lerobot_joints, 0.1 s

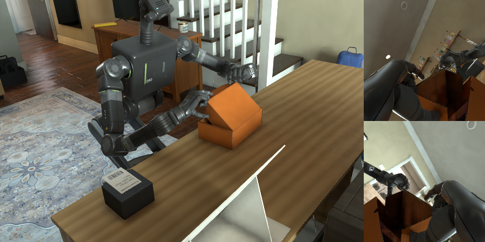R joints 43 25 -8 101 117 -65 -73, 520 -84 153, 32 85 -43, -18 50 85, 49, tips 16 3 124, 15 91 125, 6 44 75, -9 40 66, -21 39 59. L joints 43 51 -26 112 141 -37 -88, 505 106 152, 44 -79 -44, 9 52 -85, 48, tips 16 -3 125, 15 -90 125, 6 -43 74, -10 -40 66, -22 -39 60. Torso joints 141. Base. Camera 1283 -982 728, -63 61 -48, 72 69 -6
{"right_j1.pos": 42.8, "right_j2.pos": 25.2, "right_j3.pos": -8.2, "right_j4.pos": 101.5, "right_j5.pos": 116.8, "right_j6.pos": -65.2, "right_j7.pos": -73.4, "right_grip.pos": 51, "right_thumb_x.pos": 16.0, "right_thumb_y.pos": 3.0, "right_thumb_z.pos": 123.9, "right_index_x.pos": 15.2, "right_index_y.pos": 90.5, "right_index_z.pos": 125.2, "right_middle_x.pos": 6.3, "right_middle_y.pos": 43.5, "right_middle_z.pos": 74.7, "right_ring_x.pos": -9.5, "right_ring_y.pos": 39.8, "right_ring_z.pos": 66.4, "right_little_x.pos": -21.1, "right_little_y.pos": 38.7, "right_little_z.pos": 59.4, "left_j1.pos": 42.5, "left_j2.pos": 50.8, "left_j3.pos": -26.2, "left_j4.pos": 111.7, "left_j5.pos": 140.6, "left_j6.pos": -37.5, "left_j7.pos": -88.1, "left_grip.pos": 50, "left_thumb_x.pos": 15.6, "left_thumb_y.pos": -3.3, "left_thumb_z.pos": 124.6, "left_index_x.pos": 15.5, "left_index_y.pos": -90.1, "left_index_z.pos": 125.2, "left_middle_x.pos": 6.2, "left_middle_y.pos": -43.4, "left_middle_z.pos": 73.9, "left_ring_x.pos": -9.9, "left_ring_y.pos": -40.4, "left_ring_z.pos": 65.9, "left_little_x.pos": -21.6, "left_little_y.pos": -39.1, "left_little_z.pos": 59.7, "t1.pos": 140.6, "forward.pos": 0.0, "left.pos": 0.0, "turn_left.pos": 0.0}

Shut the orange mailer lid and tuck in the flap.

{"right_j1.pos": 43.0, "right_j2.pos": 25.0, "right_j3.pos": -8.5, "right_j4.pos": 101.2, "right_j5.pos": 116.7, "right_j6.pos": -65.3, "right_j7.pos": -73.4, "right_grip.pos": 49, "right_thumb_x.pos": 16.0, "right_thumb_y.pos": 5.1, "right_thumb_z.pos": 125.0, "right_index_x.pos": 15.2, "right_index_y.pos": 90.4, "right_index_z.pos": 125.2, "right_middle_x.pos": 5.3, "right_middle_y.pos": 43.5, "right_middle_z.pos": 74.7, "right_ring_x.pos": -9.5, "right_ring_y.pos": 39.7, "right_ring_z.pos": 65.9, "right_little_x.pos": -20.9, "right_little_y.pos": 38.6, "right_little_z.pos": 59.4, "left_j1.pos": 39.1, "left_j2.pos": 52.4, "left_j3.pos": -22.4, "left_j4.pos": 112.7, "left_j5.pos": 142.5, "left_j6.pos": -39.8, "left_j7.pos": -90.0, "left_grip.pos": 48, "left_thumb_x.pos": 17.2, "left_thumb_y.pos": -5.1, "left_thumb_z.pos": 124.7, "left_index_x.pos": 15.4, "left_index_y.pos": -89.9, "left_index_z.pos": 125.2, "left_middle_x.pos": 6.2, "left_middle_y.pos": -43.5, "left_middle_z.pos": 74.0, "left_ring_x.pos": -9.9, "left_ring_y.pos": -40.4, "left_ring_z.pos": 65.2, "left_little_x.pos": -21.2, "left_little_y.pos": -39.2, "left_little_z.pos": 59.2, "t1.pos": 140.5, "forward.pos": 0.0, "left.pos": 0.0, "turn_left.pos": 0.0}
